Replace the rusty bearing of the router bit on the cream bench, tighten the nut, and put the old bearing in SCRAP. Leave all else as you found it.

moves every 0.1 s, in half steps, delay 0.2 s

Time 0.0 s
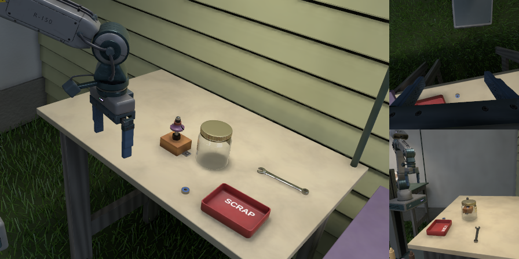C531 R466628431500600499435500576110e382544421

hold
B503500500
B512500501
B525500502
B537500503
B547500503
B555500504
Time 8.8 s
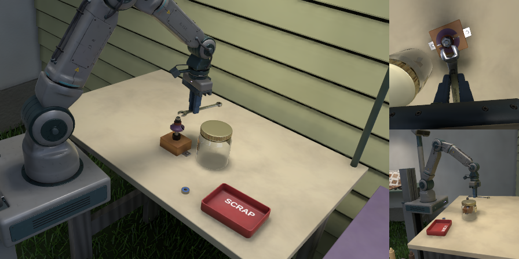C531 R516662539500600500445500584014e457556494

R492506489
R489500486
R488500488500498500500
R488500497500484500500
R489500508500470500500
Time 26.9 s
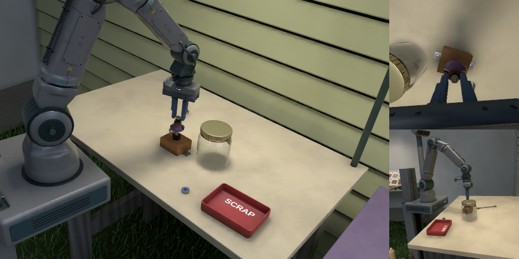C531 R503664528500600500416500554021e448550487

R500500500501610503500
R500500500500610500500
R500500500500612500500
R500500500500612500500
R500500500500610500500
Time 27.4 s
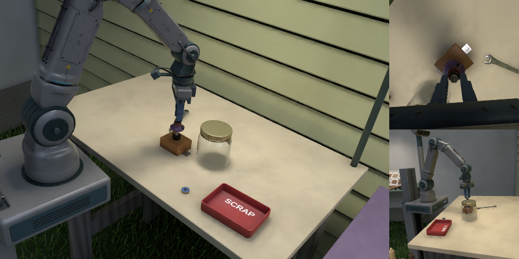C531 R504664528500600500504500600021e446550490

R500500500500610500500
R500500500500610500500
R500500500499612502500
R500500500501612503500
R500500500500610500500
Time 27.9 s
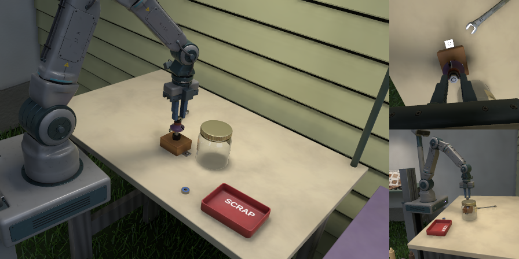C531 R504664528500600500588500547021e443550494

R500500500500610500500
R500500500500610500500
R500500500500610500500e493502510
R500500500500604500500
R500500500500566500500
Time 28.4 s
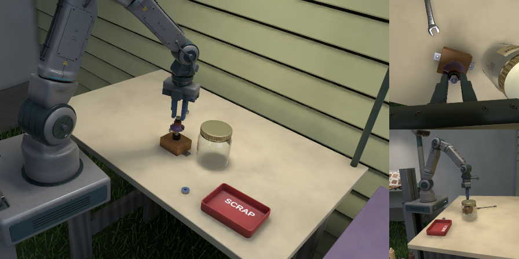C531 R504664528500600500585500447021e441551498

R500500500
hold
R501500498500500500478
hold
hold
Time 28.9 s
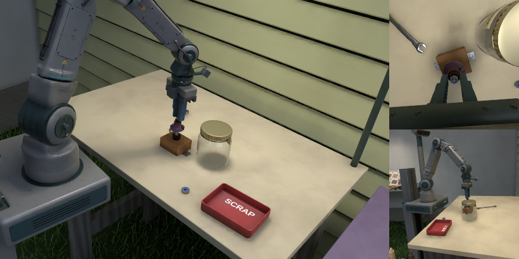C531 R504664528500600500557500418019e440551499

hold
R500500500500492500500
R500500500500452500500
R500500500500412500500
R500500500500394500500
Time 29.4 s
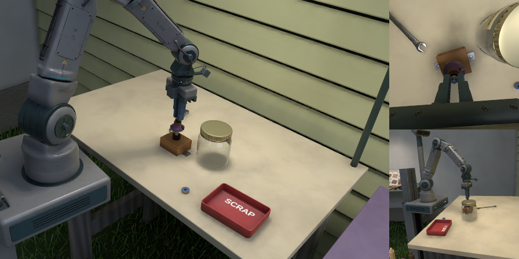C531 R503664528500600500569500428012e441551498

R501500498501390498500
R501500498501388498500
R501500498501388498500
R501500498498390499500
R501500498499390497500
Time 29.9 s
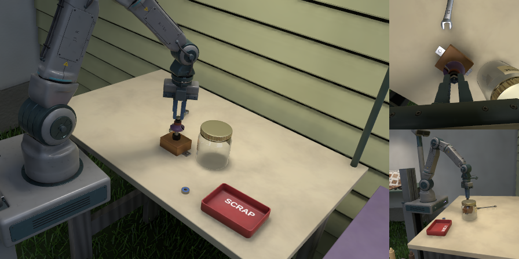C531 R503664528500600500598500522012e443550494

R503500499501390498500
R503500499500390500500
R503500499500388500500
R503500499501388498500
R503500499501390498500
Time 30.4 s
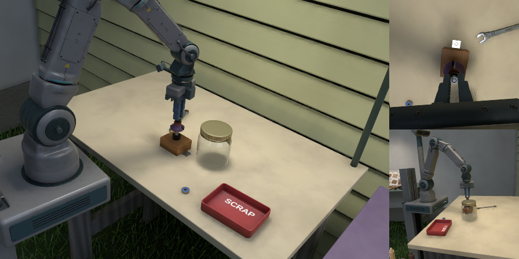C531 R503664528499600500530500595012e446550490

R502500501501390498500
R502500501501388498500
R502500501501388498500
R502500501501390498500
R502500501501390498500
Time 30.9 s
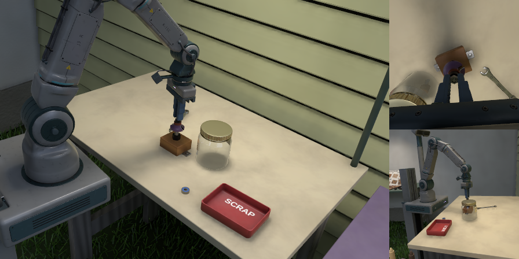C531 R503664528500600500432500573012e448550487

R502500501501390498500
R502500501500390500500
R502500501500388500500
R502500501501388498500
R502500501501390498500
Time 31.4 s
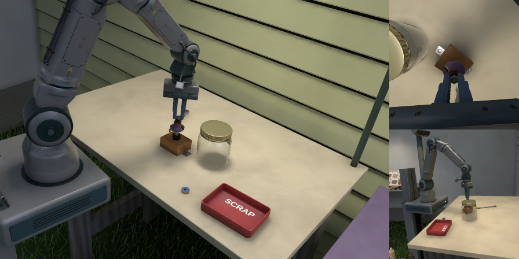C531 R503664528500600500402499478012e451550484

R500500500500390500500
R500500500500388500500
R500500500500388500500e515502478
R500500500500390500500
R500500500500390500500
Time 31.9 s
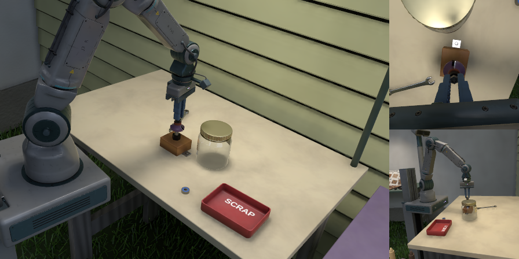C531 R504664528500600499471499404012e454551479

R498500499500390500500
R498500499502396501500
R498500499502436501500
R498500499500478500500
hold
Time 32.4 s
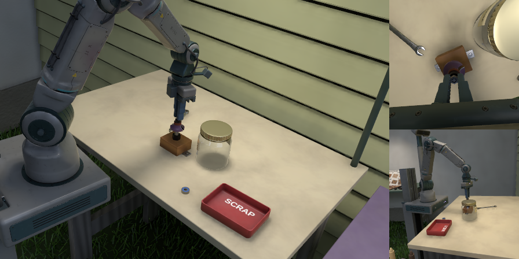C531 R504664528500600500556500417012e458552475

R498500499500500500500
hold
R498500499500500500510
R498500499500502500509
hold
hold
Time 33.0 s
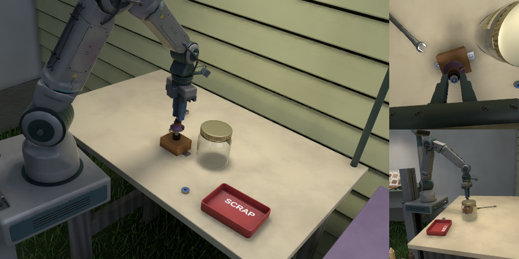C531 R503664528500600500558500418021e457552475

R502500501500508500500
R500500500500546500500
R500500500500588500500
R500500500500606500500
R500498500500610500500
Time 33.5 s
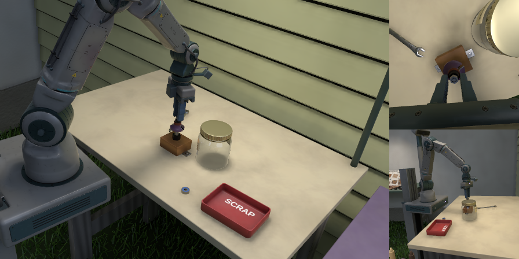C531 R503664528500600500527500404021e456551477

R500498500499612502500
R500500500499612502500
R500500500500610500500
R500500500500610500500
R500500500500610500500
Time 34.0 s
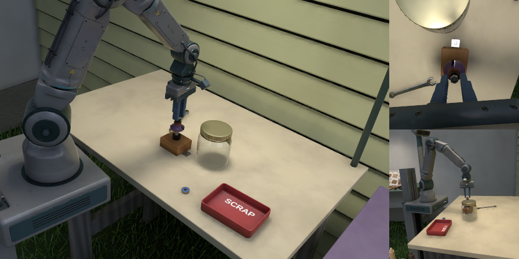C531 R503664528500600500430500428021e452550481

R502500501500610500500
R500500500500612500500
R500500500499612502500
R500500500499610502500
R500500500500610500500
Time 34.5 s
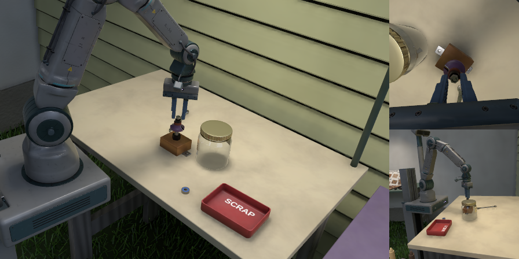C531 R503664528500600500403500525021e449550485

R500500500500610500500
R501500498500610500500
R500500500500612500500
R500500500500612500500
R500498500501610503500
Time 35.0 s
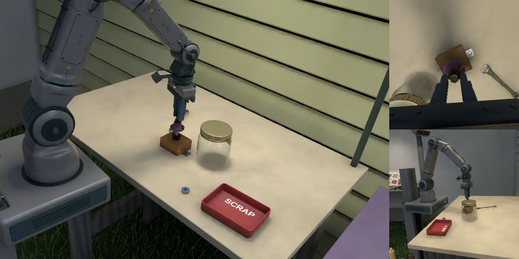C531 R504664528500600500473500596021e447550489

R500500500501610503500
R500500500500612500500
R500500500500612500500
R500500500500610500500
R500500500500610500500
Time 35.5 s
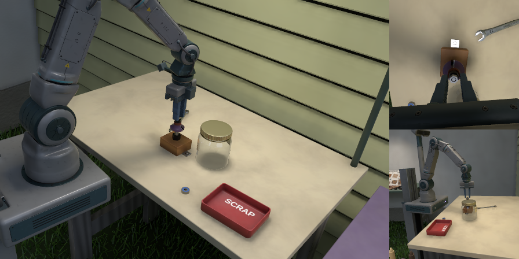C531 R503663528500600500570500571021e444550492

R500500500499610502500
R500500500499610502500
R500500500500610500500
R500500500500612500500
R500500500500612500500
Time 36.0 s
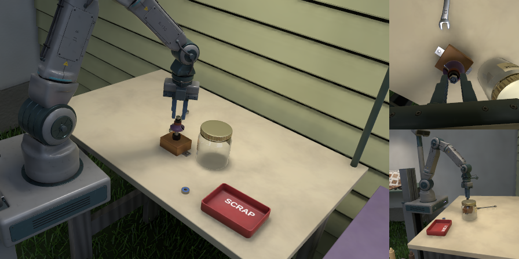C531 R504664528500600500597500476021e442550496

R500500500500602500500
R500500500500564500500
hold
hold
R500500500500500500478
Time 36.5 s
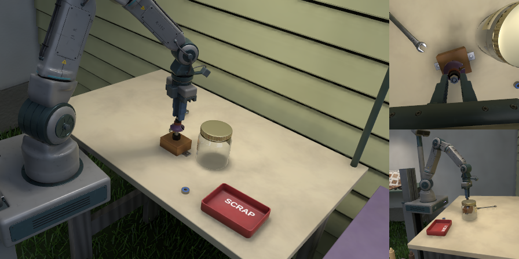C531 R504664528500600500558500418021e439551499

hold
hold
hold
R500500500500492500500
R500500500500454500500
R500500500500412500500
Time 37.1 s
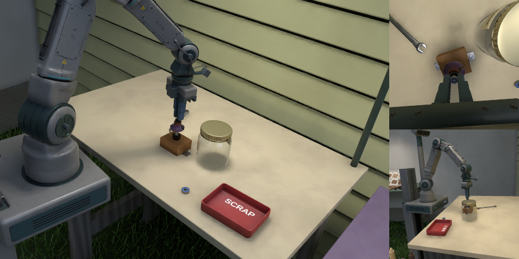C531 R504664528500600500558500419012e440551499

R501500498500392500500
R501500498500390500500
R501500498501390498500
R501500498501390498500
R501500498501388498500
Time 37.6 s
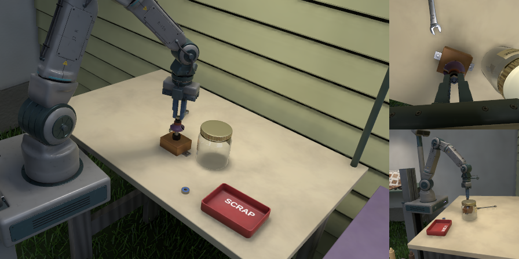C531 R503664528500600500600500491012e442550495

R501500498499388497500
R503500499499390497500
R503500499500390500500
R503500499500390500500
R503500499501388498500
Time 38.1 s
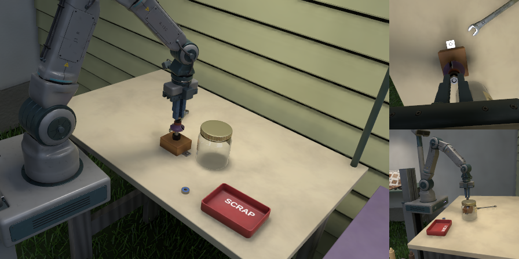C531 R503663528500600500558500582012e445550492

R503500499501388498500
R504500500501390498500
R504500502501390498500
R504500502501388498500e513500482
R504500502501388498500
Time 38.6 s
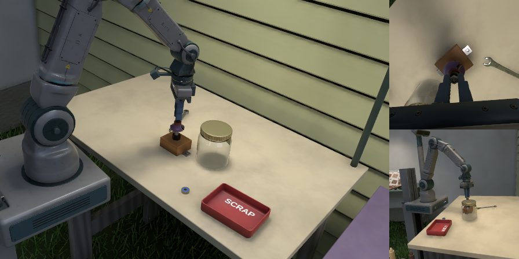C531 R503663528499600500458500591012e447550488

R504500502501390498500
R502500501501390498500
R502500501503390499500
R501500503502388501500
R501500503500388500500
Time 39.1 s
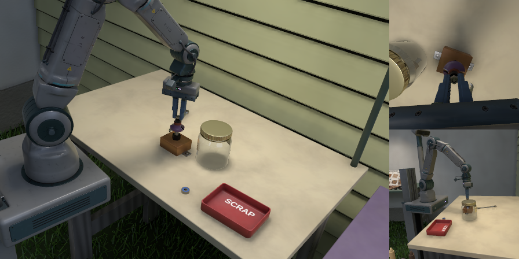C531 R503663528500600499400500509012e450550484

R501498503501390498500
R499498502501390498500
R499498502500388500500
R499496502500388500500
R499496502500390500500
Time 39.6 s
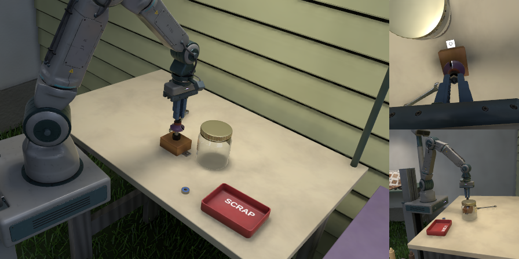C531 R504663528500600499442500418012e453551480

R498496499500390500500
R498494499502390501500
R498494499500396500500
R498494499500436500500
R498494499500478500500
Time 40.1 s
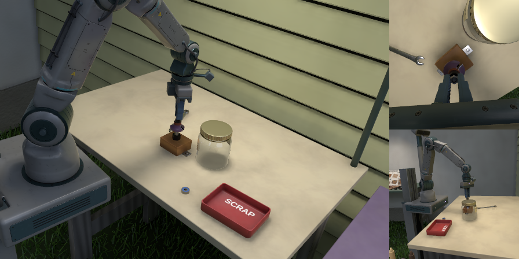C531 R504663528500600500541500409012e456551476

hold
hold
R498494499500500500510
R498494499500500500509
hold
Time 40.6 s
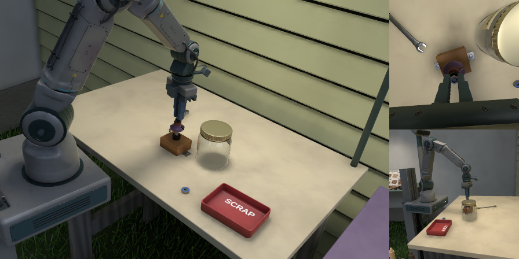C531 R504663528500600500558500418015e457552475

hold
R501500498500526500500
R500500500500570500500
R499500502500600500500
R500500500500610500500
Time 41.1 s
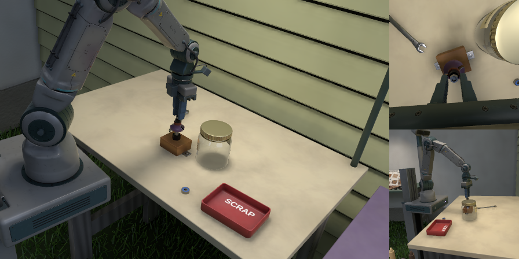C531 R504662528500600500545500411021e455551476

R500500500500612500500
R500500500499610502500
R500500500500610500500
R500502500500612500500
R498500499500612500500
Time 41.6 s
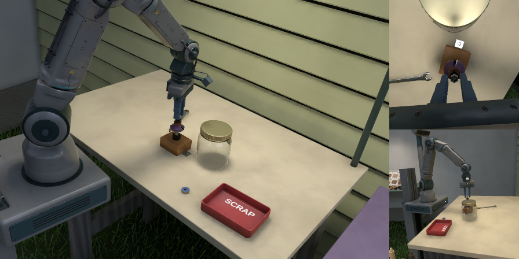C531 R504662528500600500447499415021e452550481

R500500500500610500500
R500500500500610500500
R500500500502610501500
R500500500502610501500
R501500498499610502500
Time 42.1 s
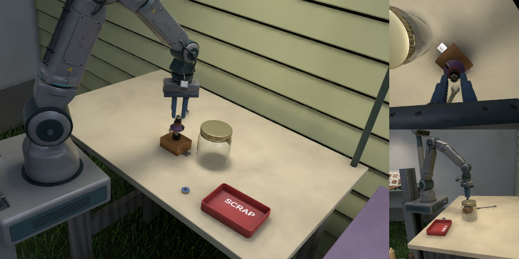C531 R503663528500600500400500504021e449550485

R500500500499612502500
R500502500500612500500
R500500500500610500500
R500500500500610500500
R502500501500612500500
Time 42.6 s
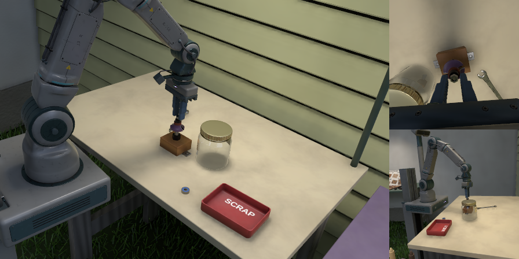C531 R503663528500600500454500589021e447550488

R500500500499610502500
R500500500501610503500
R500500500500612500500
R500502500500612500500
R500502500500610500500
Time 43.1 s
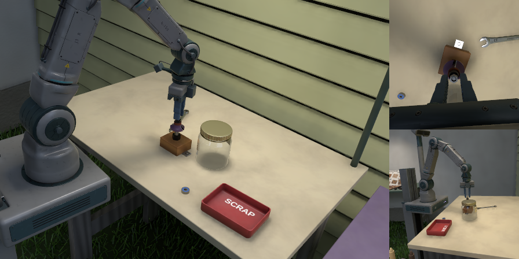C531 R504663528500600500554500584021e444550492

R500500500500610500500
R500500500500610500500
R500500500500610500500
R500500500499612502500
R500500500500612500500e495502511
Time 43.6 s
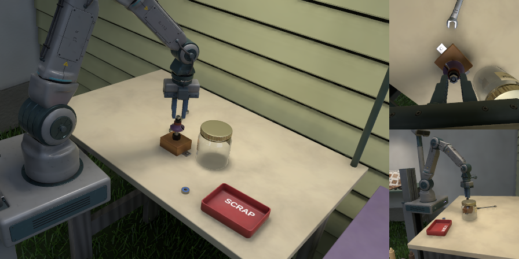C531 R503663528500600500600500496021e442550496

R500500500500610500500
R501500498500586500500
R500500500500542500500
hold
hold
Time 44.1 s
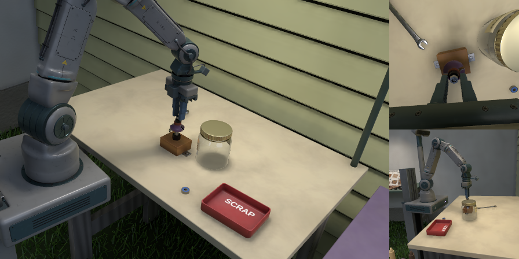C531 R504663528500600500558500419021e440551498

R500500500500498500478
hold
hold
hold
R500500500500476500500
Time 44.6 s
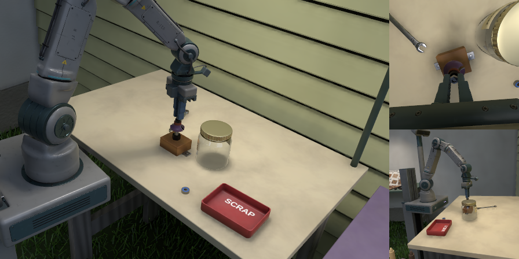C531 R503663528500600500558500418012e440551498

R500500500500430500500
R500500500500400500500
R500500500500390500500
R501500498501390498500
R501500498501390498500
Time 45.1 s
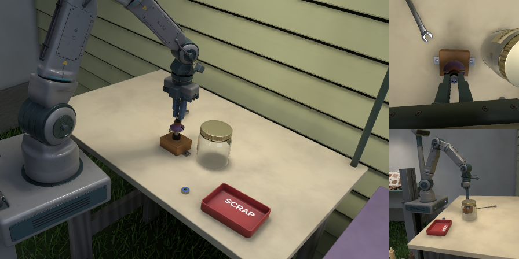C531 R503663528500600500592500460012e442550496

R501500498500390500500
R501500498500388500500
R503500499501388498500
R503500499501390498500
R503500499501390498500
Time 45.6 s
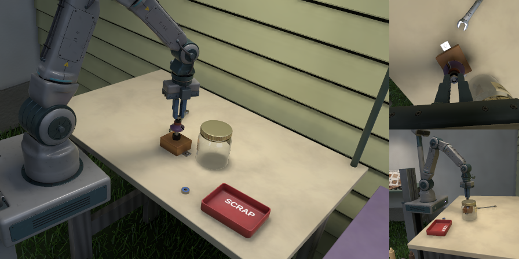C531 R503663528500600500580500560012e444550492

R503500499501388498500
R503500499501388498500
R502500501501390498500
R502500501501390498500
R502500501499390497500
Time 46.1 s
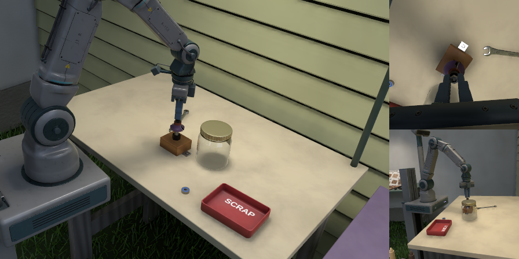C531 R503663528499600500488500599012e447550488

R502500501501390498500
R502500501500388500500
R502500501500388500500
R502500501501390498500
R500500500501390498500
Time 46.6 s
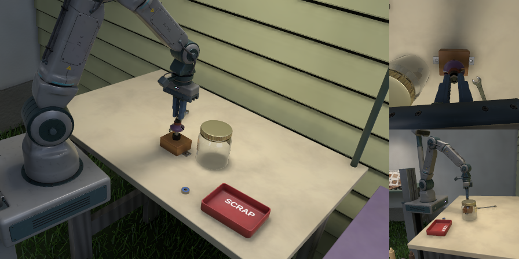C531 R503663528499600500408500539012e449550485

R500500500501390498500
R500500500500390500500
R500498500500388500500
R500498500500388500500
R500498500500390500500
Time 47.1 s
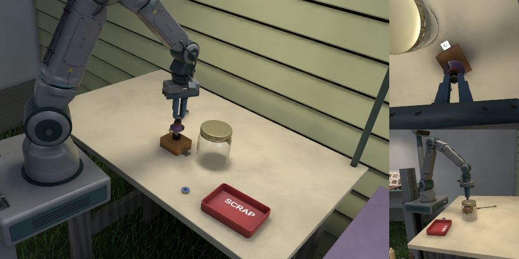C531 R504663528500600500420500440012e452550482

R500498500500390500500e515504478
R500498500501388498500
R500498500501390498500
R498498499500390500500
R500498500500414500500
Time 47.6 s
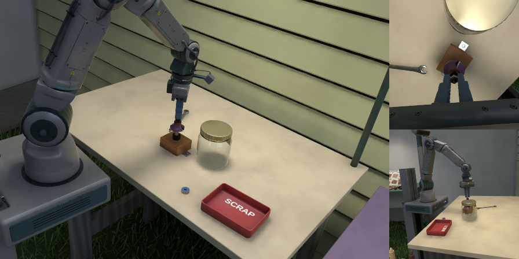C531 R504662528501600500512500401012e455551477

R500500500500458500500
R500500500
hold
hold
R490482506500504500500
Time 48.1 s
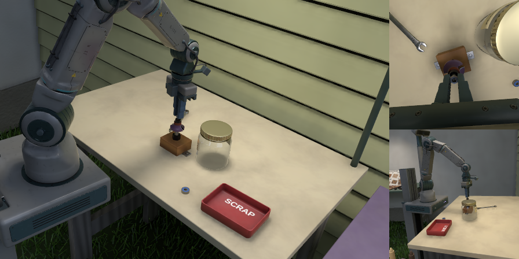C531 R504662528500600500558500418012e457551475

R476466517500508500500
R450472538500514500500
R431490555500520500500
R423512563499522502500
R424530561501522503500
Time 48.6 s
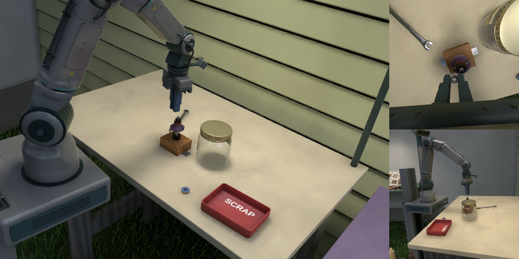C531 R496657534501600500551500414012e450549477

R435554551502522501500
R450574540500522500500
R466588528500522500500
R483596516500522500500
R493596505500520500500
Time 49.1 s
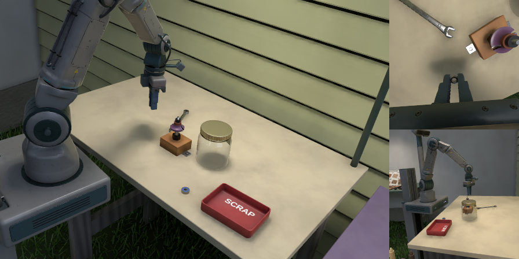C531 R479671548500600499532500405012e456554489

R498586499501518498500
R501560498501512498500
R500536500500504500514
R500516500
hold
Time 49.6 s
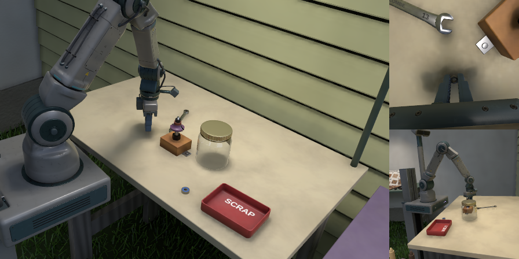C531 R477692550500600500517499402013e464562501

hold
hold
hold
R500474500500504500505
R500446500500508500500
R501418498500516500500
